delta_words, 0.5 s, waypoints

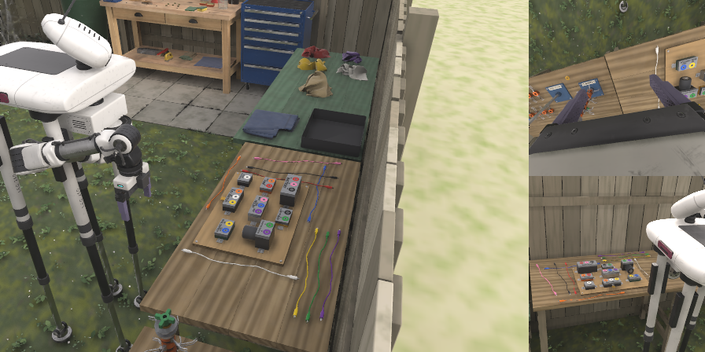R -351 797 980, 0 100 0, 31 0 95, 110. Base. Camera 1984, 2 57 82, 100 -4 0

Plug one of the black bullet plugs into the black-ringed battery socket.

R right 0 B629546515
